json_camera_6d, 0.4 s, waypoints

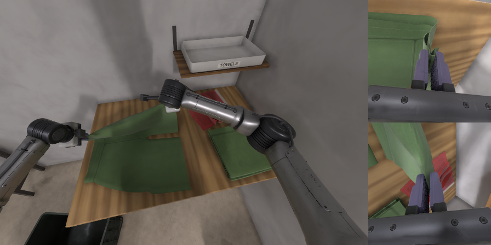R -58 -87 586, -12 0 99, -16 -99 -2, 7. L -472 67 617, -8 22 97, -17 -96 21, 9. Base. Camera 665, 0 -61 -80
{"right": {"position": [-0.058, -0.087, 0.586], "rotation": [-0.981, 0.156, -0.116, -0.155, -0.988, -0.017], "gripper": 0.007}, "left": {"position": [-0.472, 0.067, 0.617], "rotation": [-0.981, 0.153, -0.116, -0.174, -0.963, 0.205], "gripper": 0.009}, "base": [0.000, 0.000, 0.000]}

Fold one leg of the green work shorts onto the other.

{"right": {"position": [-0.060, -0.102, 0.597], "rotation": [-0.982, 0.154, -0.111, -0.153, -0.988, -0.014], "gripper": 0.007}, "left": {"position": [-0.475, 0.052, 0.628], "rotation": [-0.981, 0.153, -0.118, -0.176, -0.961, 0.212], "gripper": 0.005}, "base": [-0.018, 0.000, -0.001]}
